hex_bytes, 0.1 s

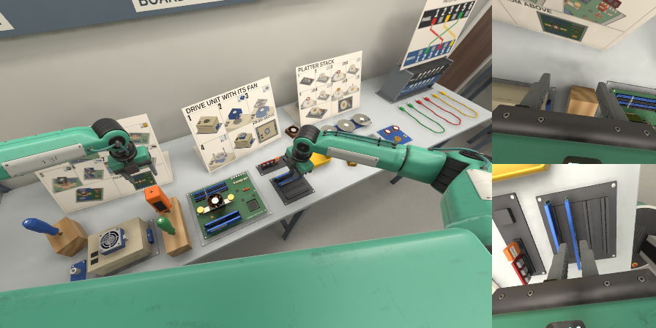R 194 656 423, 0 100 0, 43 1 -90, 18. L -371 583 368, -1 100 0, 90 1 43, 70. Base. Camera 1581, 0 81 59, 100 0 0

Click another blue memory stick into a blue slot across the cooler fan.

7FE801865800800800D6C8008008008008008005DC800800800
